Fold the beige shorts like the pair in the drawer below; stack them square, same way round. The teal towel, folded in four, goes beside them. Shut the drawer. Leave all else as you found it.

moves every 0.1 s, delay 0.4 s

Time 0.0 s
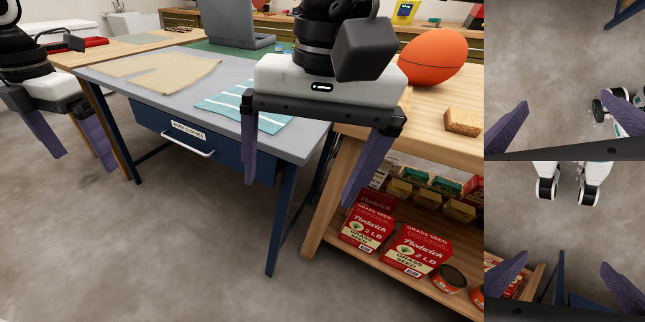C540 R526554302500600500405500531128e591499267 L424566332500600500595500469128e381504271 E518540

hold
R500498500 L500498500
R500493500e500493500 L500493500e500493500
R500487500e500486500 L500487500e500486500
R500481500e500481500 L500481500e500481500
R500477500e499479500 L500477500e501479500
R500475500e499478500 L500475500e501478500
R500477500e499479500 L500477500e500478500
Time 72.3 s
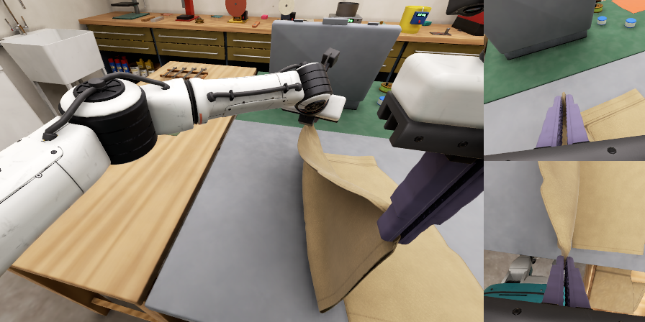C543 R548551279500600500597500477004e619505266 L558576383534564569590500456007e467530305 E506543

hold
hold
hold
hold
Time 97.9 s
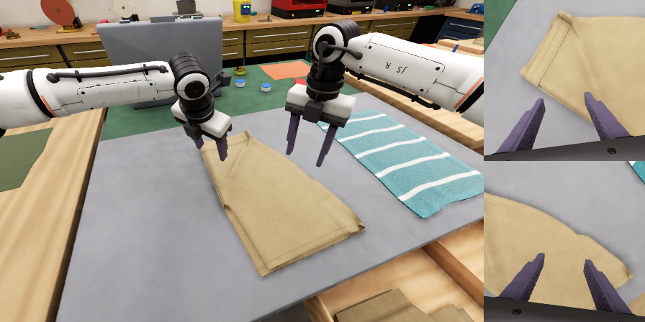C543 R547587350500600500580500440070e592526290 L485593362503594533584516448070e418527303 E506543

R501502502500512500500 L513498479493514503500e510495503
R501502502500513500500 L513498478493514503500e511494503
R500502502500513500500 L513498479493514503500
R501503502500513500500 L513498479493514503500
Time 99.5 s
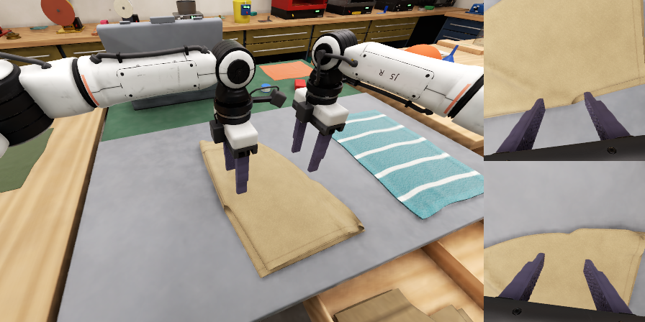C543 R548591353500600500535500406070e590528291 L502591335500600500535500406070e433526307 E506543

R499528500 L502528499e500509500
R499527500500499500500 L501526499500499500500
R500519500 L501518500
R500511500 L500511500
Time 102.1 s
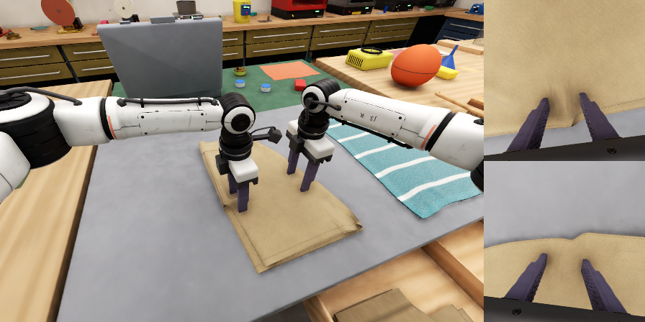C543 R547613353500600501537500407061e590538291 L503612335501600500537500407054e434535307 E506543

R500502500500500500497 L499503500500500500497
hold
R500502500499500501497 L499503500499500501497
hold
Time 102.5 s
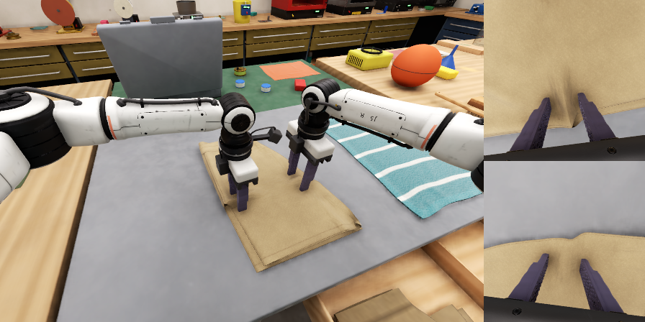C543 R547613353500600501537501407056e591538291 L503612335500600501537500407048e434535307 E506543

R500502500500500500497 L500503500500500500497
hold
R501502500500500500497 L499503500500500500497
hold
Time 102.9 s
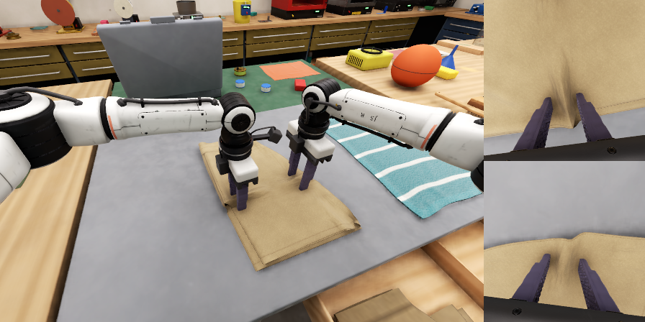C543 R547612353500600500537500407050e590538291 L503612335500600500537500407043e434535307 E506543

R501502501500500500497 L499503500500500501497
hold
R500502500500500500497 L499503500499500500497
hold
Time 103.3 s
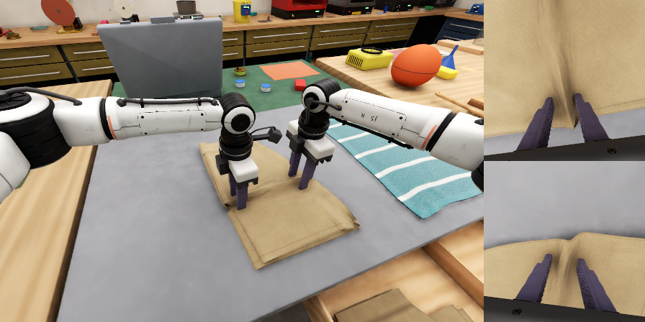C543 R547612353500600501538501407045e591538291 L503612335501600501537500407038e434535307 E506543

R500502500500501500497 L499504500500500500497
hold
R501502500499500500497 L499503500500500501497
hold
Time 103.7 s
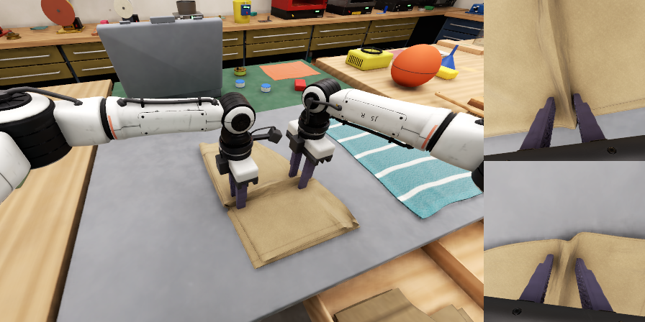C543 R547612353500600501538501407039e591538291 L503612335501600500537500407033e434535307 E506543

R500502500500500500497 L500504499499500500497
hold
R501503500500500500497 L499503500500500500497
hold
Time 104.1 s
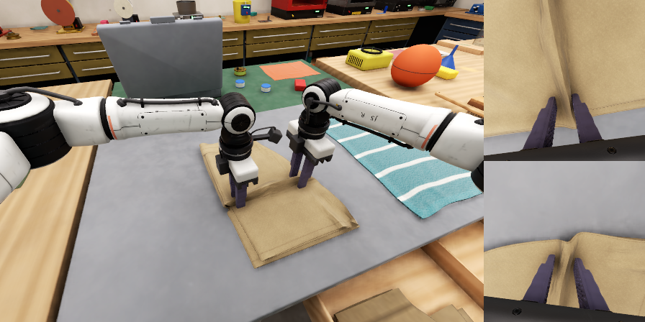C543 R547612353500600500537500407034e591538291 L503612335500600501537501407028e434535307 E506543

R501502500499500500497 L500504499499500500497
hold
R500503500500500499497
hold
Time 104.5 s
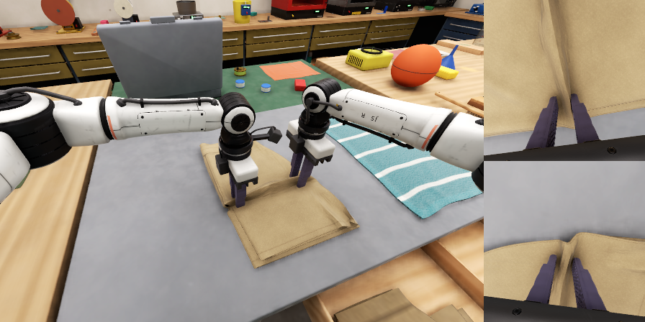C543 R547612353500600501537501407029e591538291 L503612335501600501537501407023e433535307 E506543

R501503500500500500497
hold
R501503499499500500497
hold
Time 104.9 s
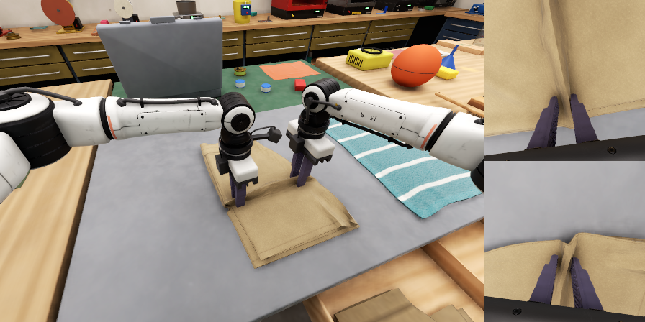C543 R547612353500600501537501407024e591538291 L503612335501600501537500407022e434535307 E506543

hold
R501504500500500500497
hold
R502503500499501500497
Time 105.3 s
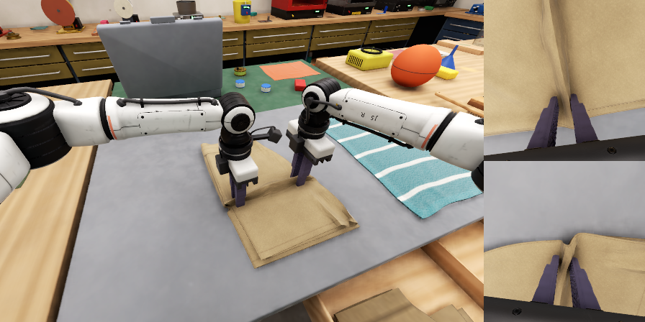C543 R547612353500600501538501407020e591538291 L503612335501600501537500407022e434535307 E506543

hold
R501503500500500499497
hold
hold
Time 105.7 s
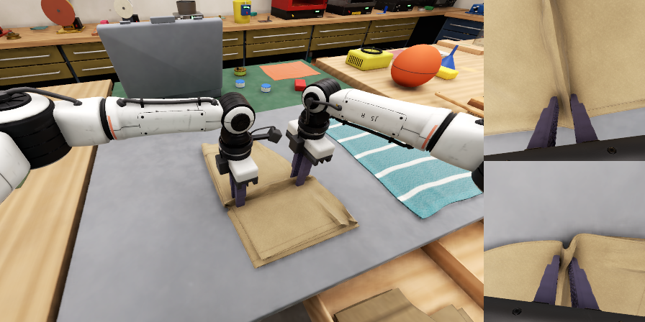C543 R547612353499600501537501407015e591538291 L503612335501600501537500407022e434535307 E506543

hold
R502503500499500500493 L499504499500500501490
R502503500499500500493 L499504499500500501490
R502503500 L499504499499500500490
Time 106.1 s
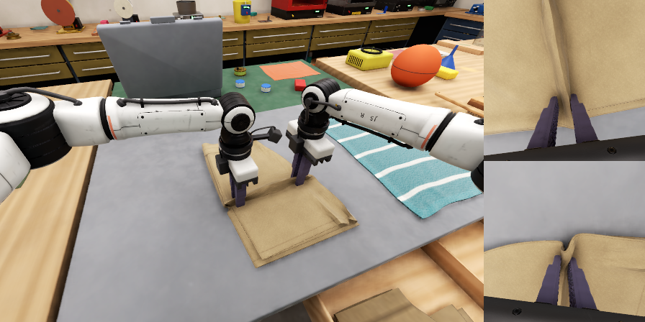C543 R547612353500600501537501407014e591538291 L503612335501600501537500407022e434535307 E506543

hold
L499504499499500500490
L499505500499500501493
L499505500499500501493
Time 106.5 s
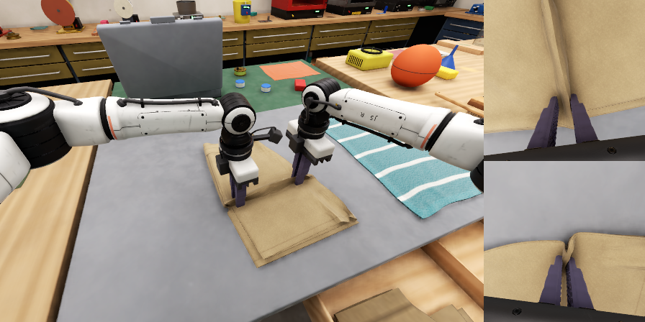C543 R547612353499600500538501407009e590538291 L503612335501600501537501407020e434535307 E506543

L498507499499500501495
L498507498499500501495
hold
hold
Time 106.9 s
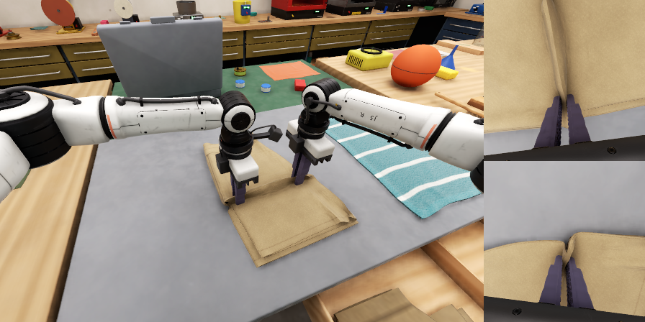C543 R547612353500600501538501407009e590538292 L503611336501600501537501407009e434535307 E506543

R502495500 L498499498
R502486499 L498491497
R502481499 L499485498
R501480499 L500480498
R500480499 L500480498
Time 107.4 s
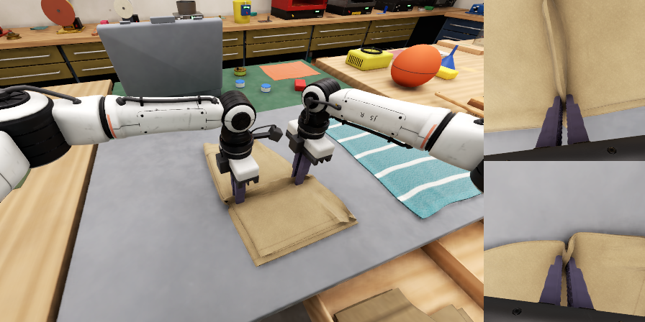C543 R547612353500600500538501407009e591538291 L503611336501600502538501407008e434535307 E506543

R500481499 L500481499
R500481499 L501480499
R501482498 L500482499e499488499
R501488499 L500489499
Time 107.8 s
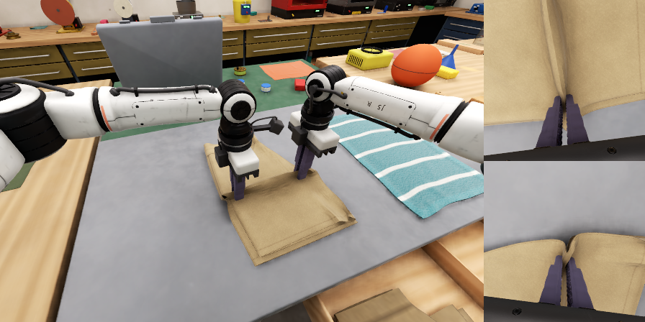C543 R548604352500600500537500407009e592534291 L503604334500600501538500407008e433531307 E506543

hold
hold
hold
hold
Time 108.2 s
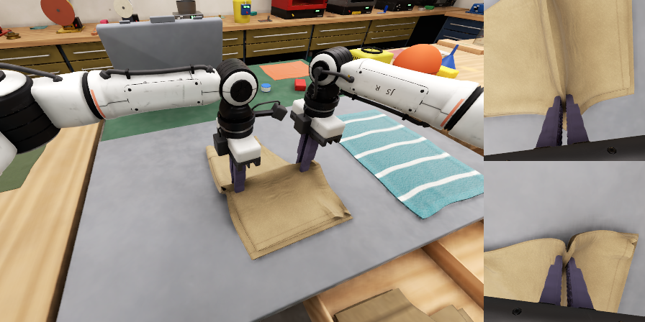C543 R548596352500600500537500407009e592530291 L503596334500600501538501407008e433527307 E506543

R500488499 L500487500
R500475499 L500475500
R500470499 L500470499500501500500
R500471499 L500471498
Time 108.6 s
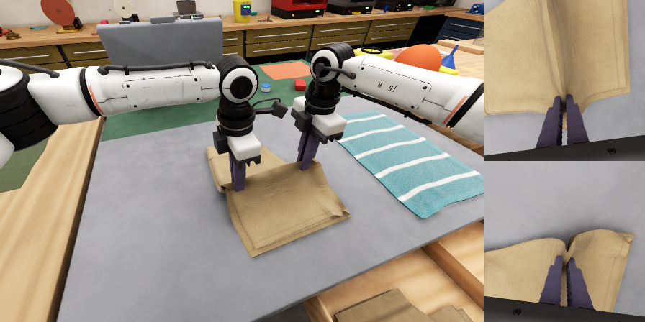C543 R548596351500600500537500407009e592530291 L503596334500600500538500407008e433527307 E506543

R500471499 L500471499
R501471499500501499500 L500471499
R501471499 L501470499e504483497
R500471499 L501470498e505482497
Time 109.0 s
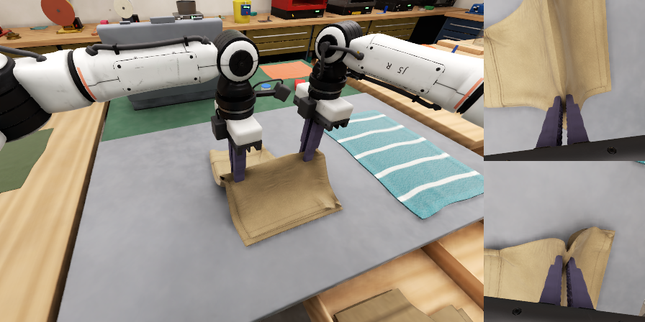C543 R548584351500600500537500407009e592525290 L503584334500600501537500407008e433522306 E506543

R500472498 L500471498e504485497
R501472498 L500472499e505486497
R501474497 L501475497
R501477496 L501477496
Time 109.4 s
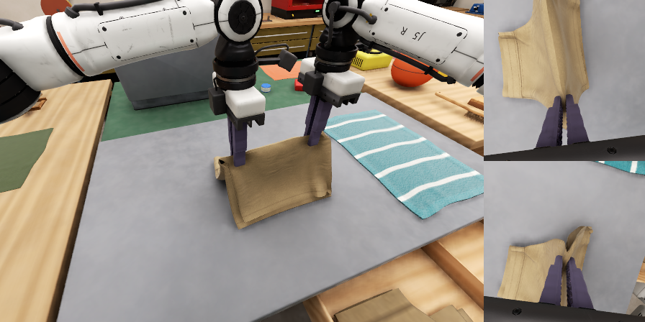C543 R548571351500600500537500407009e590518290 L503571333500600500537500407008e435515305 E506543

R502479495 L502478495
R502479494e501484494 L502478495
R502479494e501481493 L501479494e504484494
R502478495e499484494 L501479494e503479492
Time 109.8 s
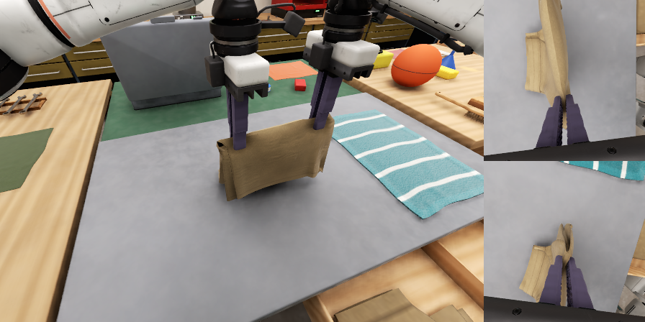C543 R548560349500600500536500407009e588513289 L504559332500600500537500407008e436510304 E506543

R502479495e498485494 L502479495e504482493
R502479495e498483493 L502479495499501500500e505483492
R502479494e497482492 L501479495e505481491
R501480494e497483492 L501480495e505485492
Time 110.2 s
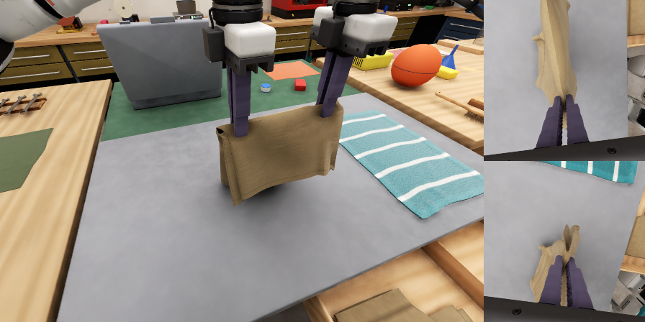C543 R549550347500600500537500407009e588506287 L504550330500600500537500407008e438503301 E506543

R501488497e497490495 L501487496
R501496499
hold
hold
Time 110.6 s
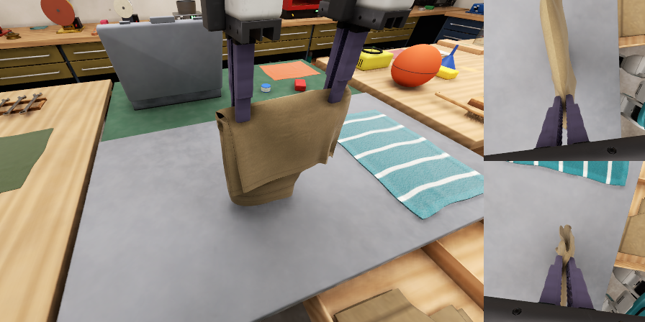C543 R550541344500600500536500407009e587498284 L505541327500600500536500407008e440496298 E506543

hold
R500500500
hold
hold
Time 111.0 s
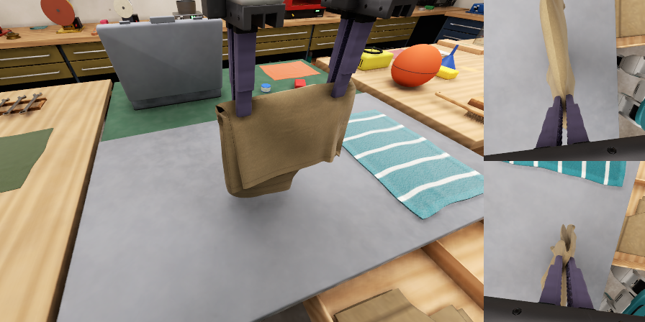C543 R550540344500600500536500407009e586497283 L505540327500600499536499407008e440495297 E506543

hold
hold
hold
hold
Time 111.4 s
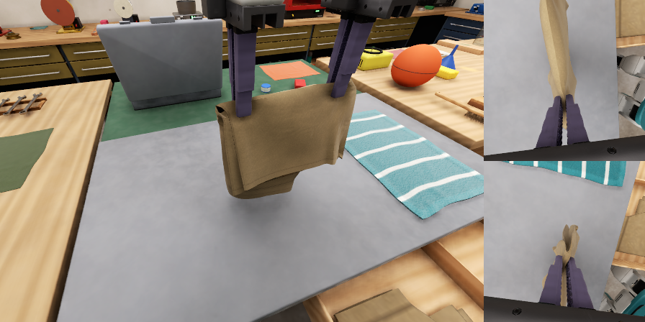C543 R550540344500600500536500407009e586497283 L505540327500600500536499407008e440495297 E506543

hold
hold
hold
hold
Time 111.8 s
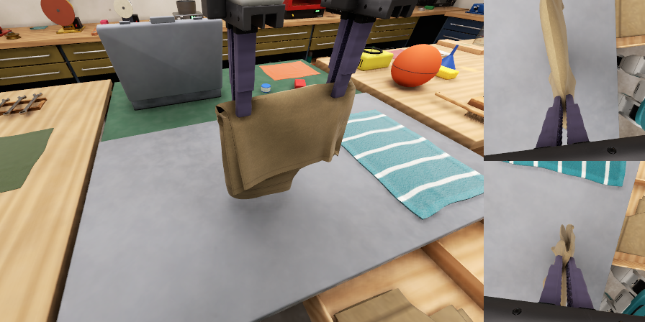C543 R550540344500600500536500407009e586497283 L505540327500600500536499407008e440495297 E506543

hold
hold
hold
hold
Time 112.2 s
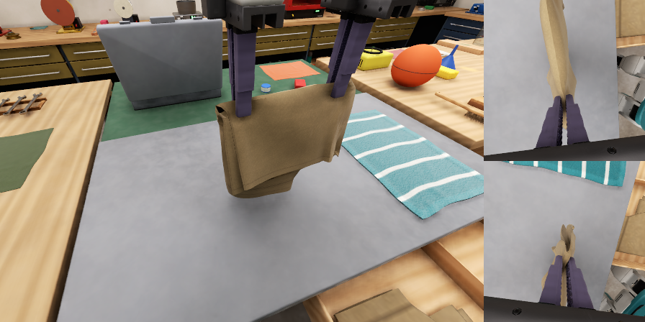C543 R550540344500600500536500407009e586497283 L505540327500600500536499407008e440495297 E506543

hold
B499500502
B496500508
B492500516
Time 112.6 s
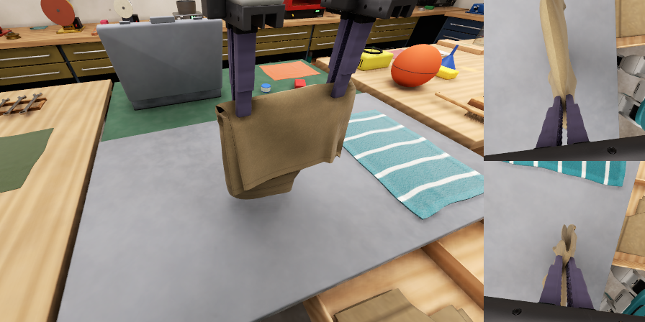C543 R550540344500600500536500407009e586497283 L505540327500600500536499407008e440495297 E506543

B488500523
R498499499 B484499530
L499499500 B481499536
B478499542
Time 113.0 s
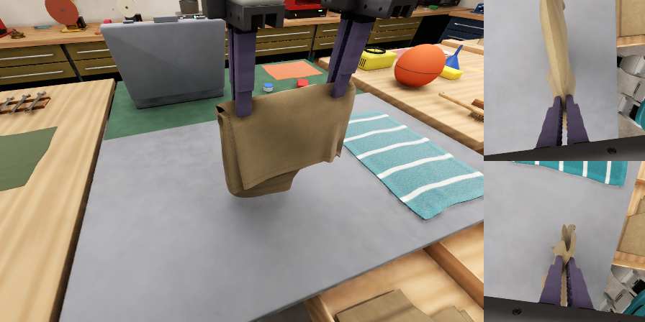C543 R550540344500600500536500407009e586497283 L505540327500600499536499407008e440495297 E506543

L499500499500499500500 B475499548
R499499500 L499500499 B472499554
L499499499 B469499559
B467498564
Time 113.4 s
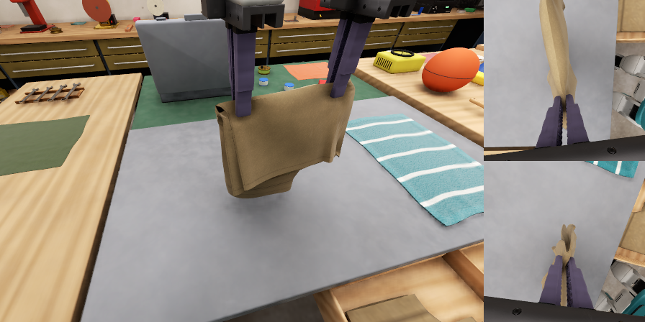C543 R550540344500600500536500407009e586497283 L505540327500600499536499407008e440495297 E506543

R500499500501499500500 B465497568
B463497572
B461498575
B460498577
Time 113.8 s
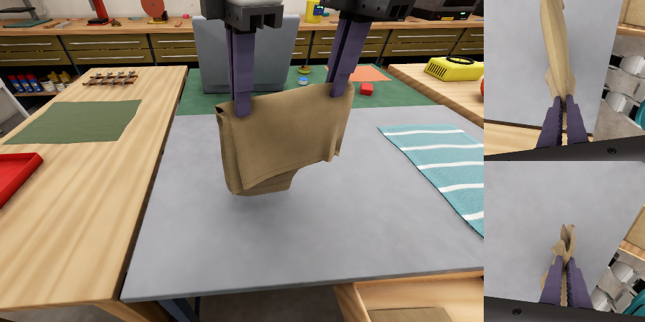C543 R549540344501600500536500407009e586497283 L505540327500600499537499407008e440495297 E506543

R499500499 B459497579
B459496581
B458496581
L500499500501499501500 B458497581
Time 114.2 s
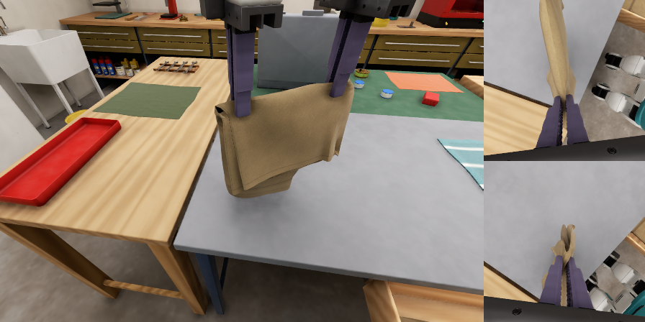C543 R549540344500600501537500407008e586497283 L505540327501600499537499407008e440495297 E506543

B458497581
R500499500500500500500 B459497581
B459497579
B461497576
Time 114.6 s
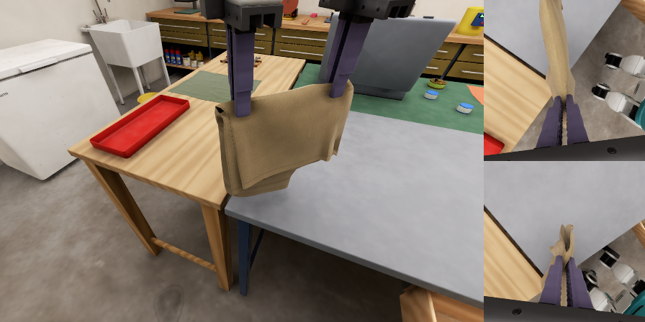C543 R549540344501600500537500407008e586497283 L505540327500600500537500407008e440495297 E506543

B462497573
B464498570
B466498566
B469498561
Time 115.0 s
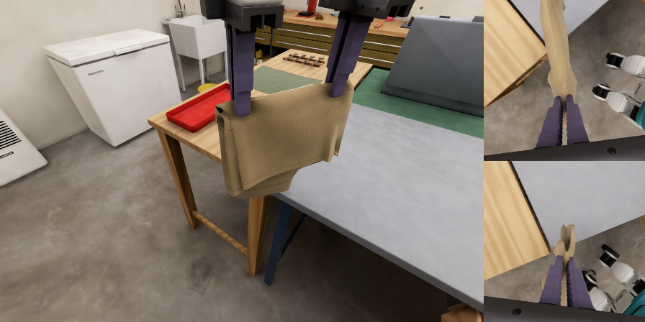C543 R549540344501600500537500407008e586497284 L505540327500600500537500407007e440495297 E506543

R502500500 B471499556
L501500500 B473499551
B476499546
B480499540
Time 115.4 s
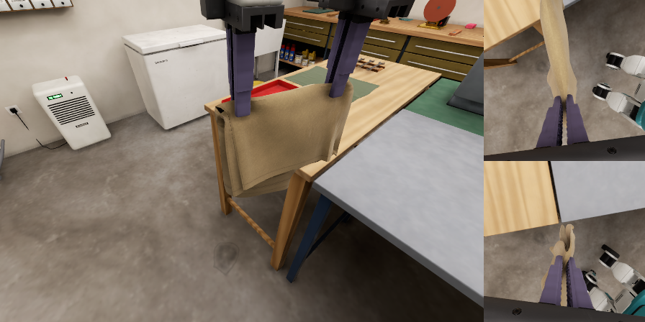C543 R549540344501600500537500407008e586497284 L505540327500600500537500407007e440495297 E506543

R501500500 B483499533
L501500500499500500500 B487500526
B490500519
R501499500 B494500512
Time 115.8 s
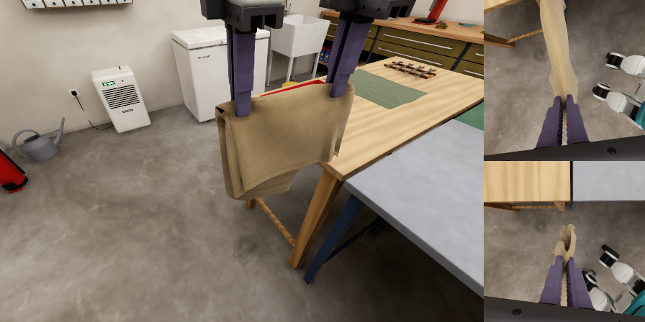C543 R550540344501600500537500407008e586497284 L505540327500600500537500407007e440495298 E506543

L501500501 B497500505
B499500499
B500500492
B500500485
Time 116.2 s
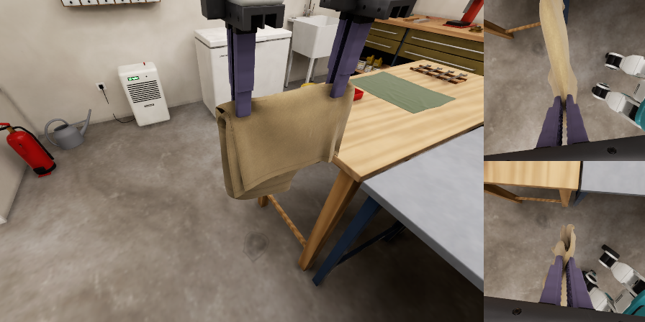C543 R550540344501600500537500407008e586497283 L505540327500600500537500407007e440495298 E506543

B500500478
R501500499 B500500471
B500500465
R501500500 B500500460
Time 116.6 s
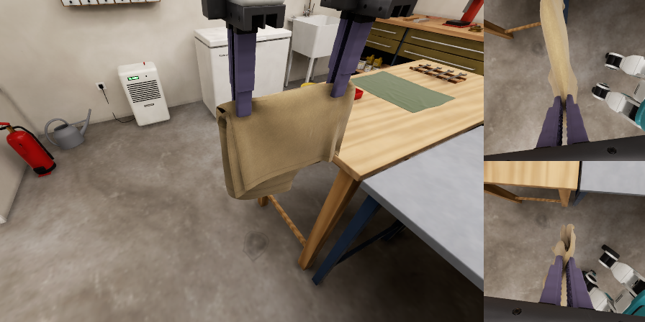C543 R550540344501600500537500407008e586497283 L505540327500600500537500407007e440495297 E506543

L501499499 B500500454
B500500448
B500500443
R501499499500501500500 L500500500500501500500 B500500438
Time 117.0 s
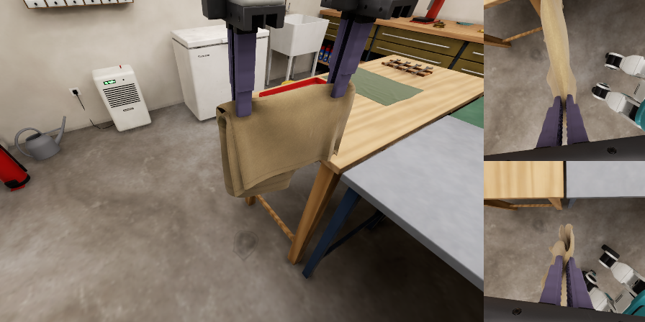C543 R550540344500600500537500407008e587497283 L505540327500600500537500407007e440495298 E506543

R501499499 L500500500 B500500434
B500500430
B500500427
B500500424
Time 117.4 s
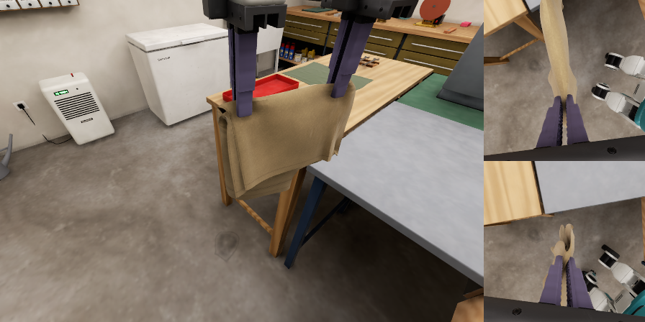C543 R550540344500600500536500407008e587497283 L506540327500600499537499407007e441495298 E506543

B500500422
B500500420
R501500500 B500500419
L501499500 B500500418
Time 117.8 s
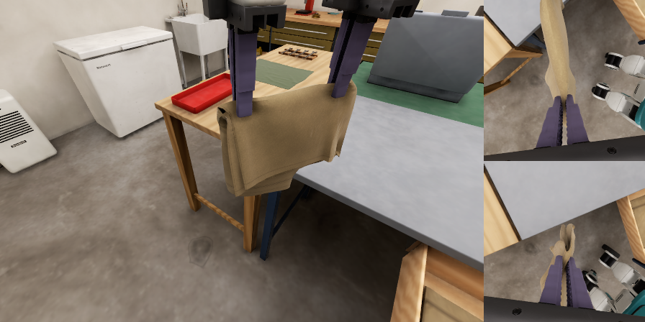C543 R550540344500600500536500407008e587497283 L506540327500600499536499407007e441495298 E506543

B500500418
B500500419
B500500420
B500500421
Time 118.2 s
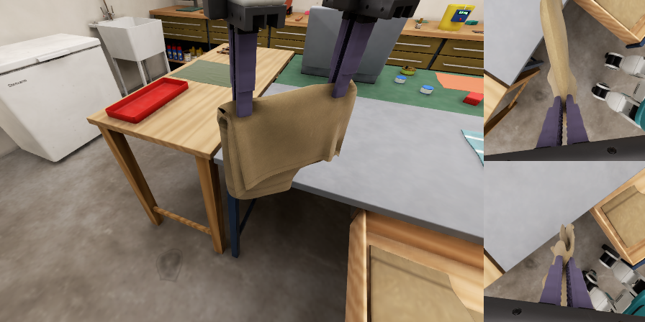C543 R550540344500600500536500407008e587497283 L506540327500600499536499407007e441495298 E506543

B500500423
B500500426
B500500429
L499499499 B500500433
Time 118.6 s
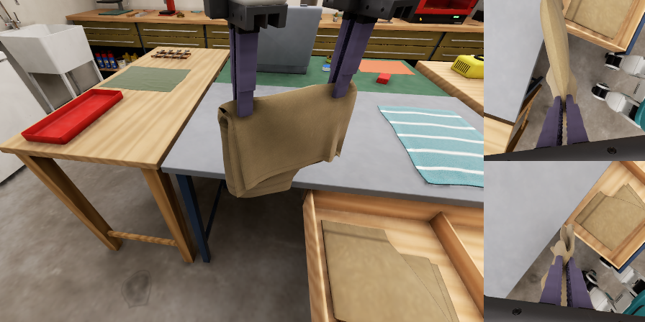C543 R550540344500600500536500407008e587498283 L506540327500600499536499407007e441495298 E506543

B500500437
R499499500 B500500441
L499500500 B500500446
B500500452
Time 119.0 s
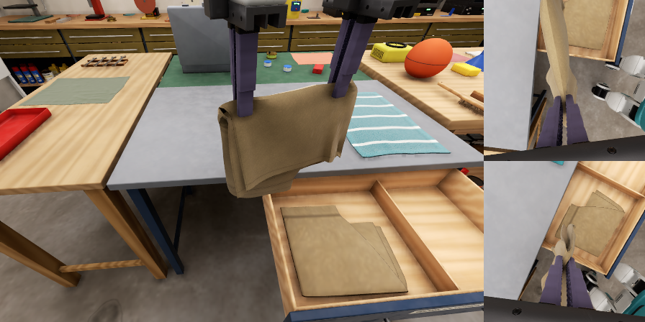C543 R550540344500600500536500407008e587498283 L506540327500600499536499407007e441495298 E506543

B500500458
B500500464
B500500470
R499500500 L499499500 B500500476
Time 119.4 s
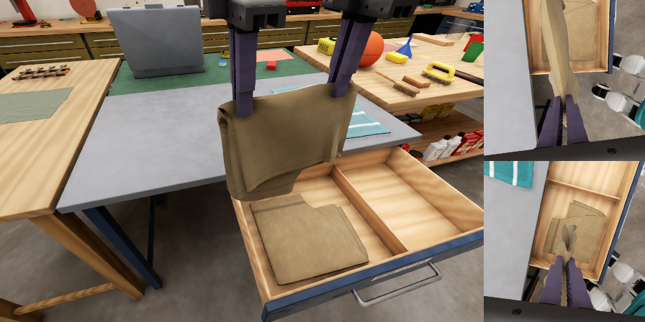C543 R550540344500600500536500407008e587497283 L506540327500600499536499407007e440495298 E506543

B500500482
B500500489
R499499500 L499500500
hold
